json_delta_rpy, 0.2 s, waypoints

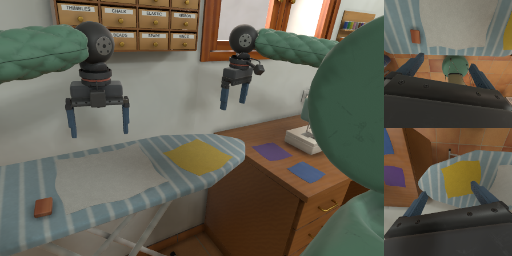R 653 -288 1084, 1 1 -100, -27 96 0, 105. L 628 161 1073, 1 0 -100, -20 -98 0, 110. Camera 30 278 1353, 76 -50 -41, -52 -85 7

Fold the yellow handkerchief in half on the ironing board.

{"right": {"position": {"x": 9.0, "y": -0.1, "z": -22.8}, "rotation": {"roll": 0.4, "pitch": -1.0, "yaw": 9.0}, "grip": 0.90}, "left": {"position": {"x": 13.5, "y": -27.1, "z": -18.5}, "rotation": {"roll": -0.6, "pitch": -0.7, "yaw": -6.5}, "grip": 0.91}}
